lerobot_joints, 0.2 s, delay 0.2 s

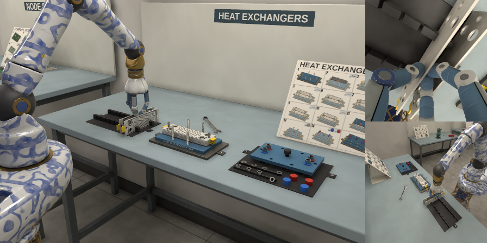R joints 28 30 6 101 -3 49 92, 490 -184 59, 0 1 -100, -39 -92 -1, 1, tips 0 -10 147, 6 5 146, -6 4 146. Torso joints 504. Base. Camera -675 -660 496, 91 23 -35, 24 -97 -1
{"j1.pos": 28.0, "j2.pos": 30.2, "j3.pos": 5.9, "j4.pos": 101.3, "j5.pos": -3.2, "j6.pos": 48.6, "j7.pos": 92.0, "grip.pos": 0, "thumb_x.pos": 0.0, "thumb_y.pos": -10.0, "thumb_z.pos": 146.6, "index_x.pos": 6.4, "index_y.pos": 4.5, "index_z.pos": 145.8, "middle_x.pos": -5.7, "middle_y.pos": 4.4, "middle_z.pos": 146.2, "t1.pos": 504.1, "forward.pos": 0.0, "left.pos": 0.0, "turn_left.pos": 0.0}

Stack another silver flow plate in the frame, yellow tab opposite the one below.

{"j1.pos": 28.0, "j2.pos": 29.3, "j3.pos": 5.9, "j4.pos": 100.9, "j5.pos": -3.0, "j6.pos": 49.9, "j7.pos": 91.9, "grip.pos": 15, "thumb_x.pos": 0.0, "thumb_y.pos": 12.4, "thumb_z.pos": 132.8, "index_x.pos": -18.5, "index_y.pos": -10.5, "index_z.pos": 125.3, "middle_x.pos": 18.8, "middle_y.pos": -10.9, "middle_z.pos": 125.6, "t1.pos": 504.1, "forward.pos": 0.0, "left.pos": 0.0, "turn_left.pos": 0.0}
